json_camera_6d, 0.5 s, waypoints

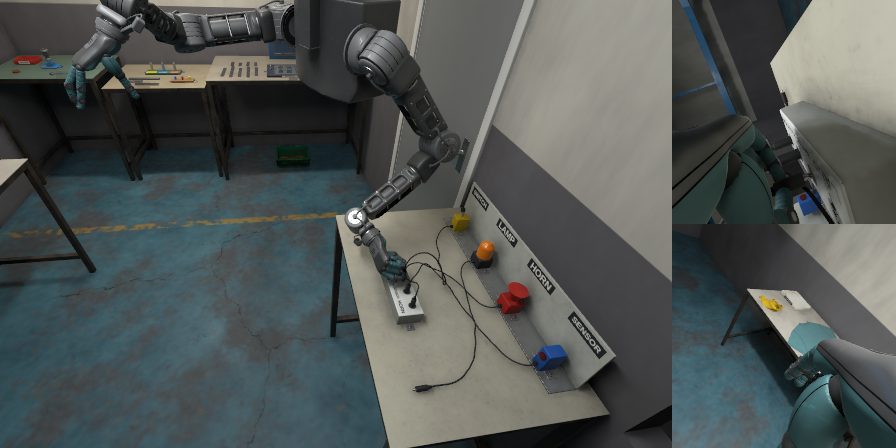R -546 -300 809, -4 75 66, -79 37 -48, 96, tips 15 -12 123, 21 106 124, 4 106 125, -13 107 122. L 215 147 1015, 91 41 6, 24 -63 74, 0, tips 18 -35 106, 18 -57 108, 7 -45 63, -10 -42 56. Base. Camera 1693, 4 -75 -66
{"right": {"position": [-0.546, -0.300, 0.809], "rotation": [0.609, 0.540, -0.581, -0.792, 0.374, -0.482], "gripper": 0.096, "thumb": [0.015, -0.012, 0.123], "index": [0.021, 0.106, 0.124], "middle": [0.004, 0.106, 0.125], "ring": [-0.013, 0.107, 0.122]}, "left": {"position": [0.215, 0.147, 1.015], "rotation": [-0.342, 0.659, 0.670, 0.239, -0.628, 0.741], "gripper": 0.000, "thumb": [0.018, -0.035, 0.106], "index": [0.018, -0.057, 0.108], "middle": [0.007, -0.045, 0.063], "ring": [-0.010, -0.042, 0.056]}, "base": [0.000, 0.000, 0.000]}

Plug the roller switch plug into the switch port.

{"right": {"position": [-0.546, -0.300, 0.809], "rotation": [0.609, 0.540, -0.581, -0.792, 0.375, -0.482], "gripper": 0.096, "thumb": [0.015, -0.012, 0.123], "index": [0.021, 0.106, 0.124], "middle": [0.004, 0.106, 0.125], "ring": [-0.013, 0.107, 0.122]}, "left": {"position": [0.214, 0.150, 1.021], "rotation": [-0.343, 0.659, 0.670, 0.239, -0.628, 0.740], "gripper": 0.000, "thumb": [0.021, -0.060, 0.089], "index": [0.024, -0.033, 0.088], "middle": [0.007, -0.045, 0.063], "ring": [-0.010, -0.043, 0.055]}, "base": [0.000, 0.000, 0.000]}
